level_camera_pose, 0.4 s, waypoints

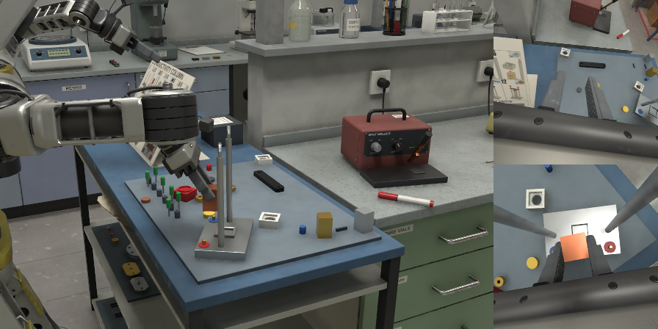R -81 477 1134, 53 85 -1, -1 0 -100, 31. L -242 252 1518, 79 57 22, 26 0 -96, 30. Base. Camera 607, 0 34 94, 100 0 0
R480619533553585499499500400031 L439563629579557522526500404030 B500500500

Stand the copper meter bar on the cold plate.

R478627533552585493488500401023
